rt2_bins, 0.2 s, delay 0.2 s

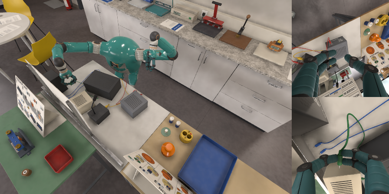R 566 -267 981, 2 1 -100, -74 67 -1, 6, tips 0 -13 129, 12 10 130, -12 10 131. L 399 380 1157, 48 0 -88, 69 62 37, 19, tips 0 19 145, 12 -18 146, -12 -17 146. Base. Camera 1229 518 1931, -58 -11 -81, -23 97 3

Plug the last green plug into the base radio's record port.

0 98 126 139 128 127 109 255 128 128 128 128 128 128 128 128 128 128 128 128 128 128 128 216 128 128 128 128 128 128 128 128 128 128 128 128
